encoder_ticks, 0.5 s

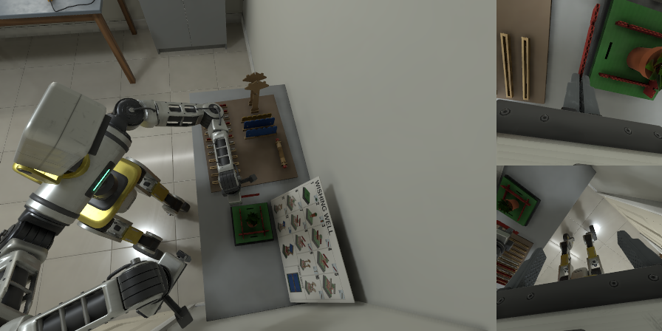R joints 132 28 -106 80 -55 101 -125, 450 -143 449, 0 0 -100, -10 -100 0, 110. L joints 54 43 -64 103 57 -95 86, 456 209 102, 13 8 -99, 56 -83 0, 3. Torso joints 460. Base. Camera 584 -62 1123, -13 38 -92, 91 42 4
3546,2369,841,2956,1417,3202,629,110,2668,2534,1324,3221,2694,964,3027,3,460,0,0,2048

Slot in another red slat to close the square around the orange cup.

3546,2370,841,2956,1417,3202,629,110,2704,2399,1303,3042,2659,988,2978,0,460,0,0,2048
